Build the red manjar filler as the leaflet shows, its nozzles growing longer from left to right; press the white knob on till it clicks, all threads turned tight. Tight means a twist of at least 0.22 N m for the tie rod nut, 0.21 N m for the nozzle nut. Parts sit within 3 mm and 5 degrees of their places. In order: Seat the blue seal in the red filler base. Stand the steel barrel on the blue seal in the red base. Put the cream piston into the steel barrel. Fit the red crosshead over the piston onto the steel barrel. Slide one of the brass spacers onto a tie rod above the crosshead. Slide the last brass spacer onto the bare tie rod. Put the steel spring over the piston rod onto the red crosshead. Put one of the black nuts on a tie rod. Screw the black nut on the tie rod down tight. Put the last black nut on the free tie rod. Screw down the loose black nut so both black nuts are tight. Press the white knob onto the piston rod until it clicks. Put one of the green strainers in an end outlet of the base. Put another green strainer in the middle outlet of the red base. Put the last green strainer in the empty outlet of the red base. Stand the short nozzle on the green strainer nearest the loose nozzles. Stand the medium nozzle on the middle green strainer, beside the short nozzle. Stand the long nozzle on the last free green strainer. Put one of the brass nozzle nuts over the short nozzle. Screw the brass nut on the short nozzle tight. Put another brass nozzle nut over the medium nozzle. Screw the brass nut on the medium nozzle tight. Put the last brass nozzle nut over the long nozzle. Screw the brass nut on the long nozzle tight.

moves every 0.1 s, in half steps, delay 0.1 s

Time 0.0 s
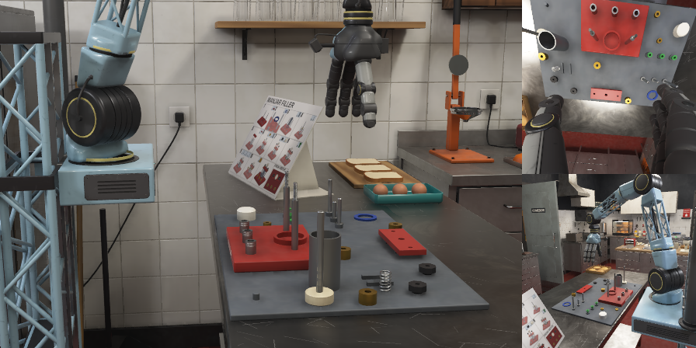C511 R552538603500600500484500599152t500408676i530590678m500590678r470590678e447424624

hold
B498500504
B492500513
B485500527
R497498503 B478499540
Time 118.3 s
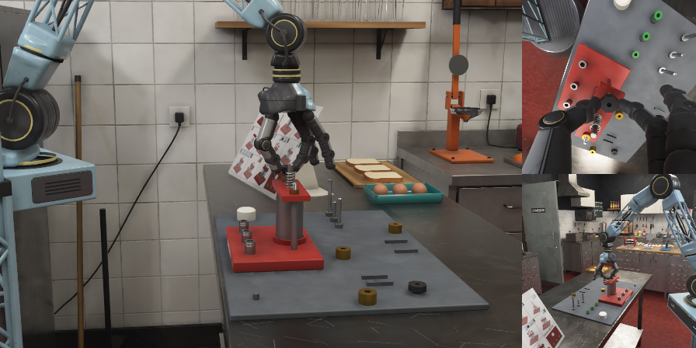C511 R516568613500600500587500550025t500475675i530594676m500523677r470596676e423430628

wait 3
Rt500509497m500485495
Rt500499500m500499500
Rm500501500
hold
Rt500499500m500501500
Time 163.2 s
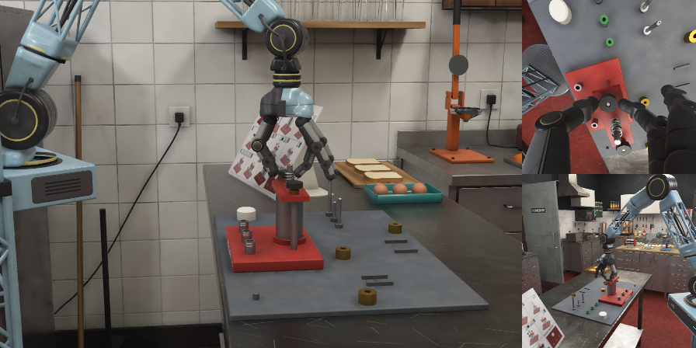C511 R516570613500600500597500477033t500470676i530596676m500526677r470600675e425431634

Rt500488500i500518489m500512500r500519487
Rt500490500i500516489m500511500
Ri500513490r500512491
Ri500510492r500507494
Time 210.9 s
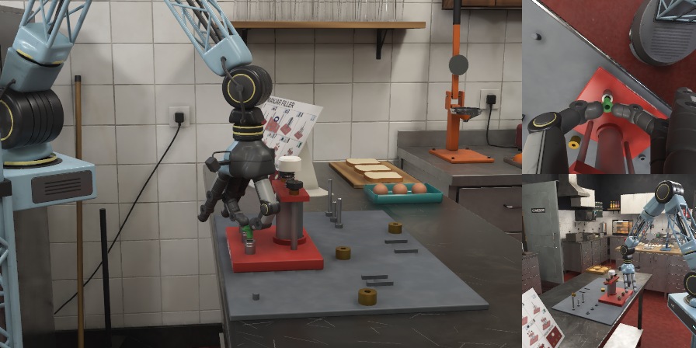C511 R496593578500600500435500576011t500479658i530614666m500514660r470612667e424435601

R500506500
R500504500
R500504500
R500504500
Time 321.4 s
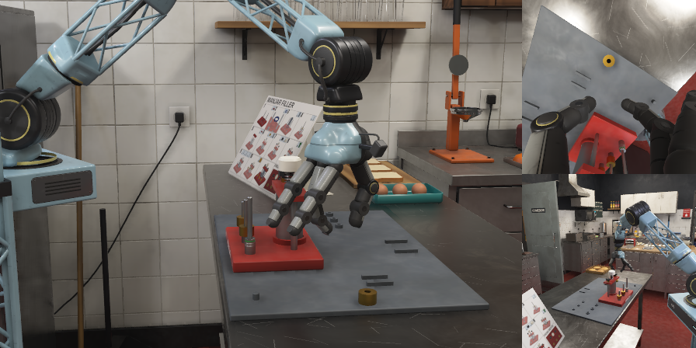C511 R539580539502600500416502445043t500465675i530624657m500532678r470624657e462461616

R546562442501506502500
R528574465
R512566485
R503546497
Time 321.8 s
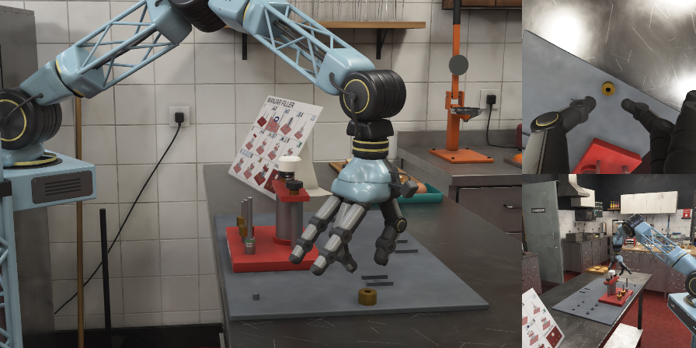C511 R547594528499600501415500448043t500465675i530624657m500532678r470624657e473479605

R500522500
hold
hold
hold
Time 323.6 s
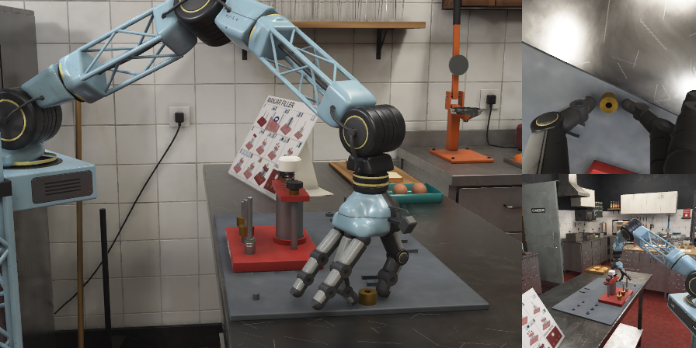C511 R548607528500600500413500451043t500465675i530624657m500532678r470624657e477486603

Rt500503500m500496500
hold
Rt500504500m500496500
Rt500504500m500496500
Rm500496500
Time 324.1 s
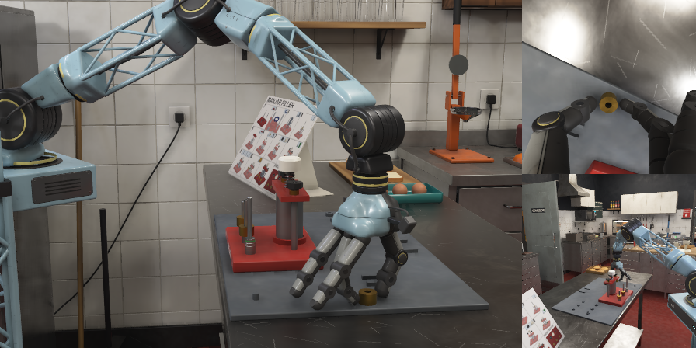C511 R548607528500600500413500451037t500468675i530624657m500528678r470624657e477486603

Rt500503500m500496500
Rt500503500m500496500
Rt500503500m500496500
Rt500499501m500499500
Rt500504499i500499501m500492497r500498502
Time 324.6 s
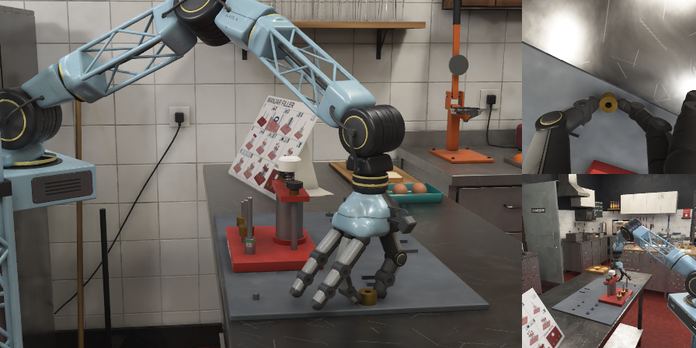C511 R548607528500600500413500451029t500471675i530624657m500524678r470624657e477486603

Rt500509497i500495504m500485494r500493506
Rt500513496i500491508m500480493
R500490500m500482494r500492506
R500478500t500513496i500492506m500482494r500492506
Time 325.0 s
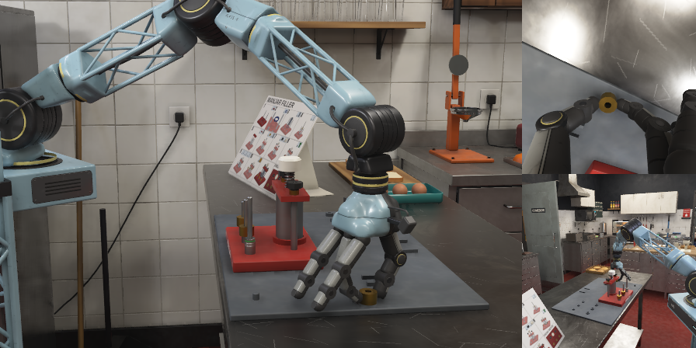C511 R548607528500600500413500451026t500472675i530620661m500522677r470619661e477486603

R491460510500498500500i500492506r500492506
R478444522500494500500i500492506r500492505
R459436540499488498500i500492505r500492505
R440442554499484498500i500496503r500492505
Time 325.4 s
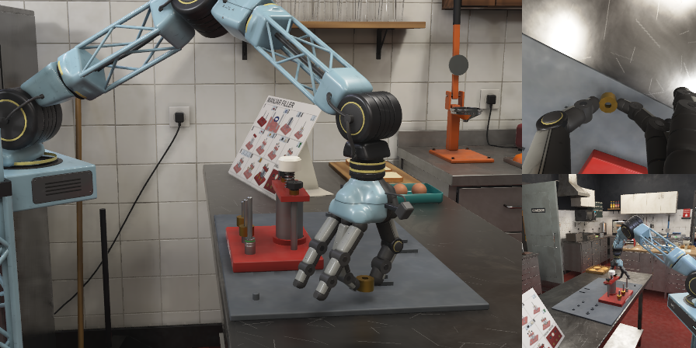C511 R546599530500600500414500450026t500473675i530611668m500522677r470610668e474480606

R432446566499482498500r500492505
R431446568499480498500i500498501r500492505
R430446567500480500500i500501499r500494503
R430448567502480499500
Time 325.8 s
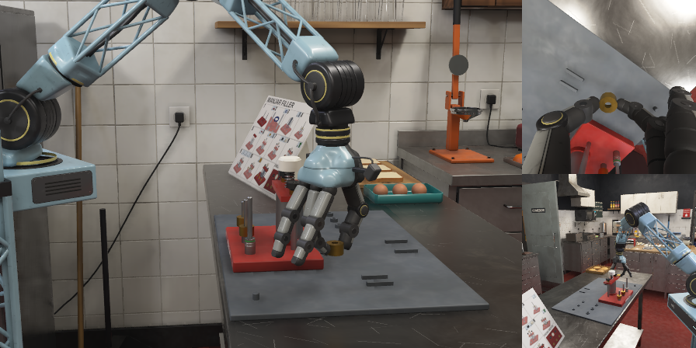C511 R532587543503600500421502439026t500473675i530607671m500522677r470601674e462460616

R430448567502480499500
R428446567500480500500i500505497r500498501
R431446568500482500500
R431446568500482500500
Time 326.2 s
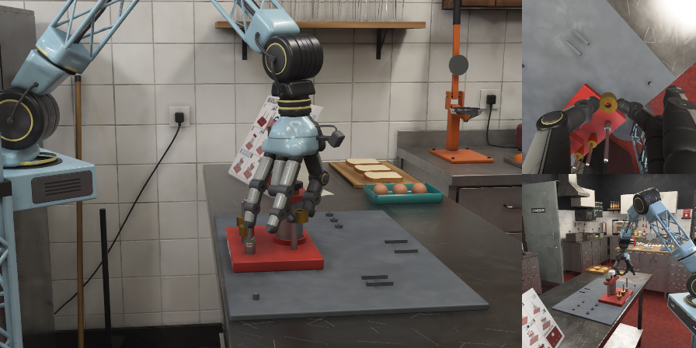C511 R517576557505600500431503428026t500473675i530604673m500522677r470597675e445444625

R430446567499480498500
R432446566499480498500
R439468557500484500500
R452498544500486500500
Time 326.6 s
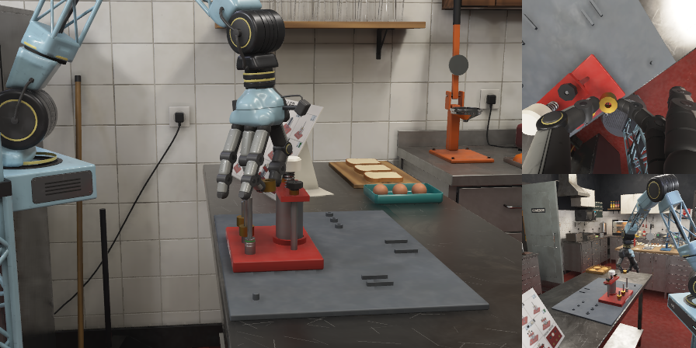C511 R503565571507600500442504419026t500473675i530607671m500522677r470596676e423430631

R474522528
R489528512
R499522503
hold
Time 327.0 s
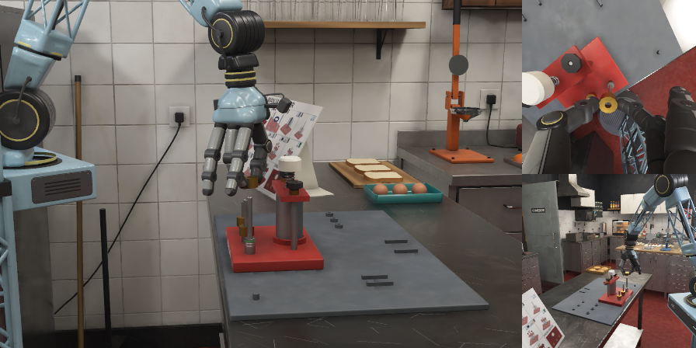C511 R496567578507600500447504415026t500473675i530608671m500522677r470596676e417427632

R499500498
hold
hold
hold
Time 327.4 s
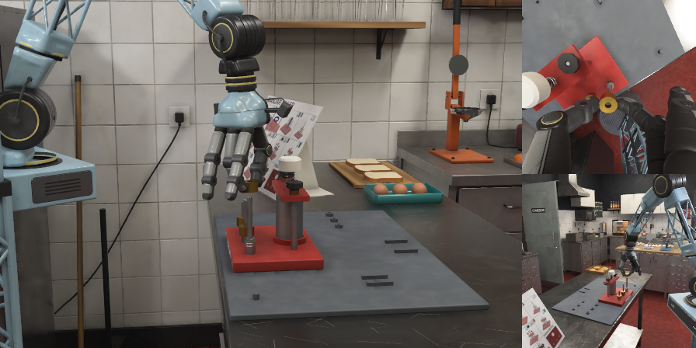C511 R496569578507600501447504415026t500473675i530608671m500522677r470596676e418428632

hold
R500508500
R499518498
R499522498
R499522498
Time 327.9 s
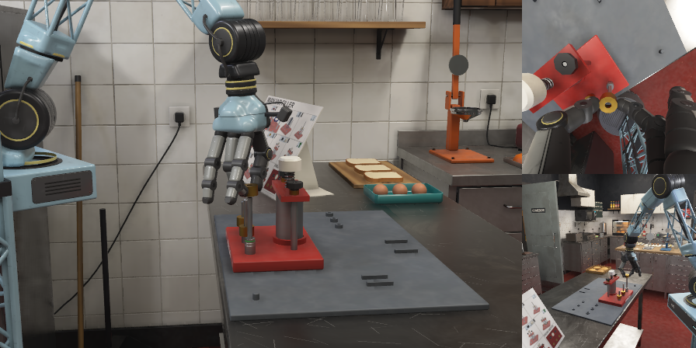C511 R496571578507600501447504415026t500473675i530608671m500522677r470596676e419429632

R498522501
R500526500
R500536500
R500548500
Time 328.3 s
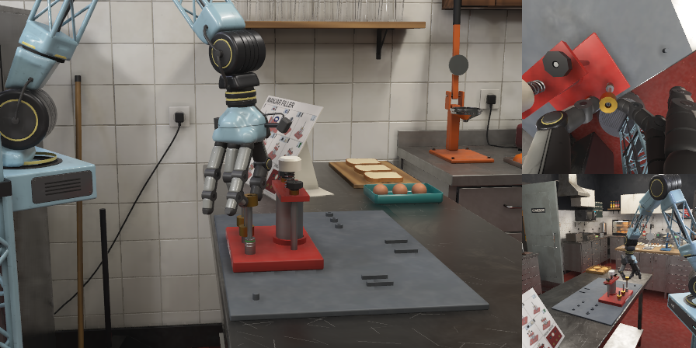C511 R496577578507600501447504415026t500473675i530608671m500522677r470596676e423430631

R500556500
R498560501
R497552499
R500540500
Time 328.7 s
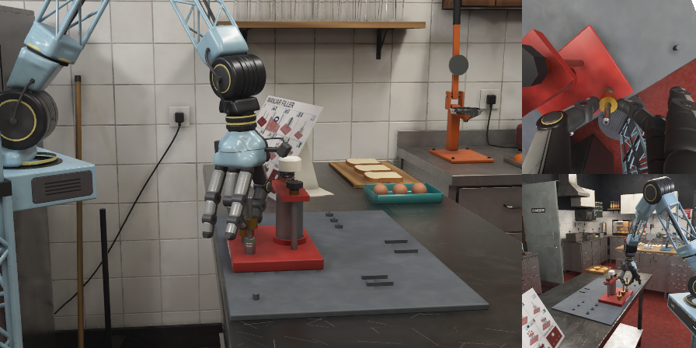C511 R496589578507600501447504415026t500473675i530608671m500522677r470596676e431434630

R500526500
R501516502
R498510501
R498508501
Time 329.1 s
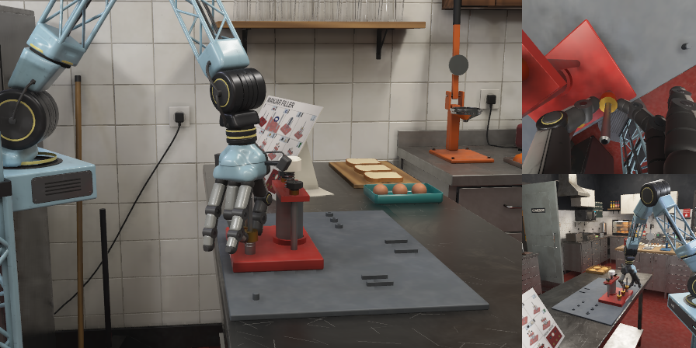C511 R496594578507600501447504415026t500473675i530608671m500522677r470596676e435437628

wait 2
Rt500507498m500491497
Rt500499500m500499500
Rm500501500
Rt500499500
Rt500499500
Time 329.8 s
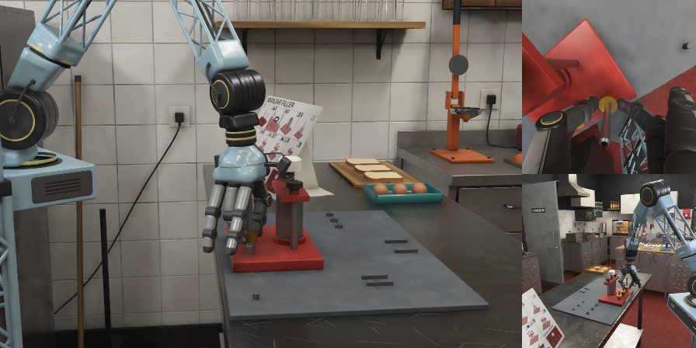C511 R496595578507600500447504415029t500471675i530608671m500523677r470596676e435437628

Rt500499500m500501500
Rt500495500i500501499m500505500r500502499
Rt500490500i500508494m500512500r500515492
Rt500488500i500511492m500514500r500517490
Rt500487500i500511492m500514500r500516490
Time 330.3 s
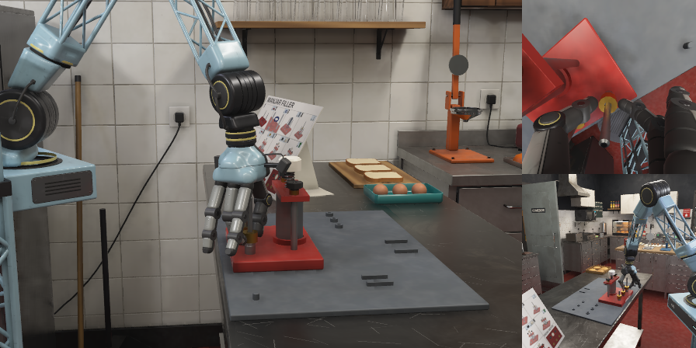C511 R496595578507600500447504415038t500467675i530607671m500528678r470599675e436437628

Rm500510500r500513490
Rt500495500i500509492r500513490
Ri500506495
Ri500506494r500506495
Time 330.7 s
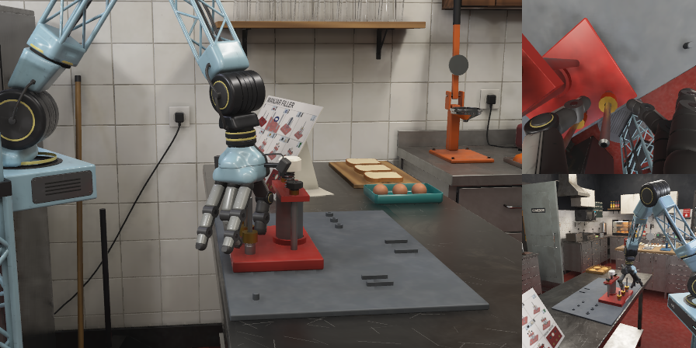C511 R496595578507600500447504415063t500455675i530618663m500542678r470618662e436437628

hold
hold
R499500496501500502500i500505496
R497498491499500504500i500505496
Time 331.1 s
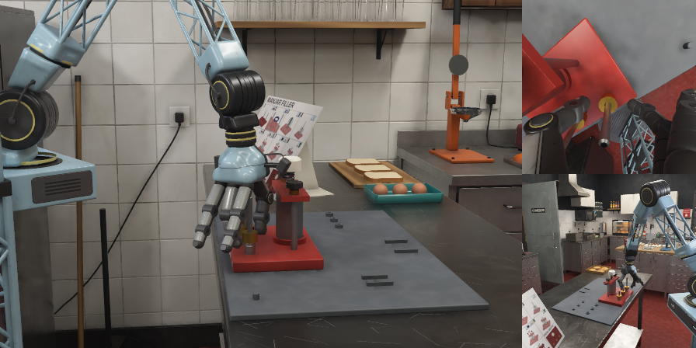C511 R496595578507600500447504415064t500455675i530620661m500543678r470624657e436437628

R501498478500500506500
R509498465500498506500i500503497
R508498451500498506500
R498500446498500507500
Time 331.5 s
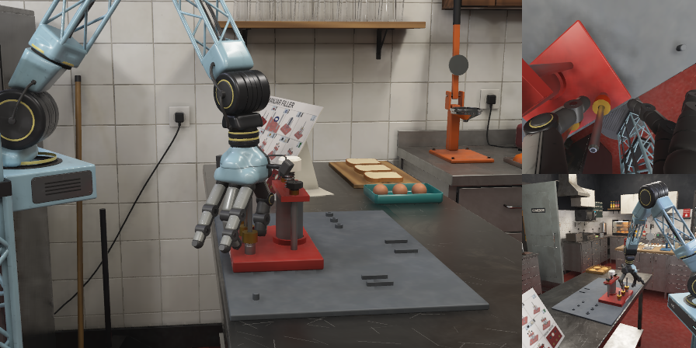C511 R496595573503600501447502415064t500455675i530624658m500543678r470624657e438439627

R480500435
R457500418t500504500
R429500440t500506500
R413498500
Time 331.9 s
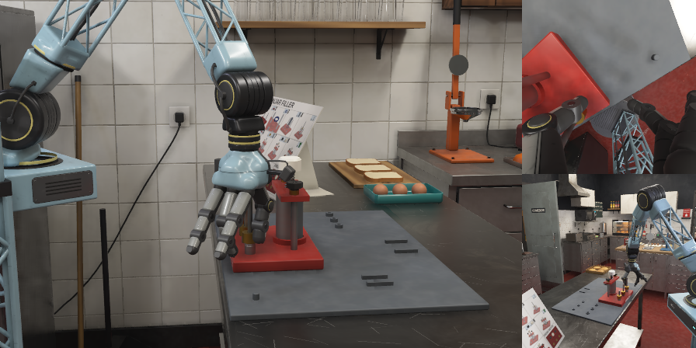C511 R492595559500600500447500415067t500452676i530625657m500543678r470624657e441441621

R439498557t500501500
R495500582
R541502575
R555504555
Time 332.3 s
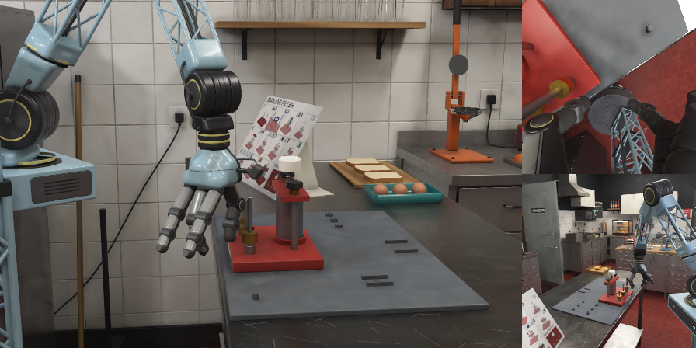C511 R482594566501600500447500415064t500455676i530625657m500543678r470624657e434436624

R557500525
R563500491t500496501e532520495
R548502462e531520479
R518502441e523518469
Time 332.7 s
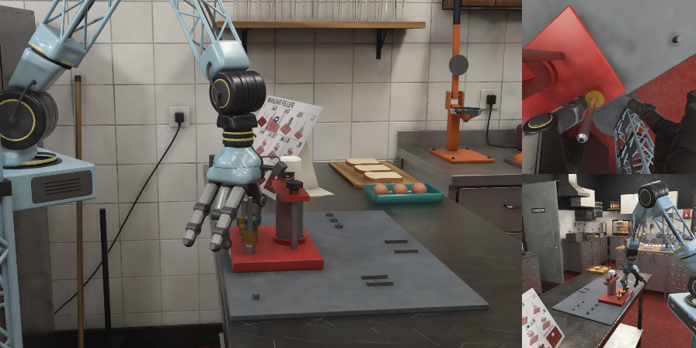C511 R493595573500600500448500414068t500451676i530625657m500543678r470624657e438439628

R488500428t500505500e510510461
R460500414t500509499
R431500441t500511499
R413498500t500505499
